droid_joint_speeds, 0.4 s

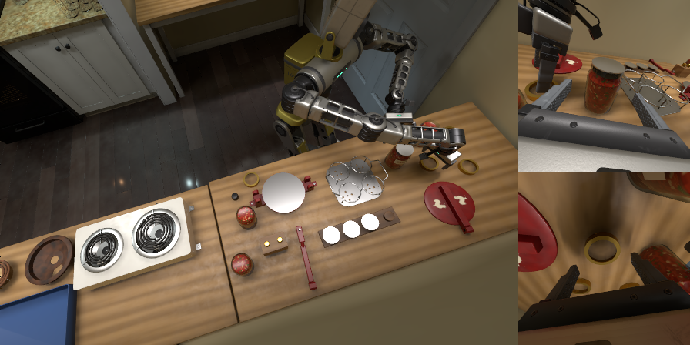R joints 86 -12 -97 27 105 -70 -39, 588 81 58, 8 28 -96, -97 26 0, 94. L joints 46 55 -80 124 -21 -20 -101, 433 39 93, 63 -75 -21, -77 -64 0, 110. Torso joints 401. Base. Camera 450 -752 1030, -36 27 -89, 73 68 -9

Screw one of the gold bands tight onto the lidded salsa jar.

[-0.09, -0.06, 0.01, -0.12, -0.03, 0.05, -0.07, 0.15, 0.00, 0.00, 0.00, 0.00, 0.00, 0.00, 0.00, 0.00, 0.000, 0.000, 0.000, 0.000]
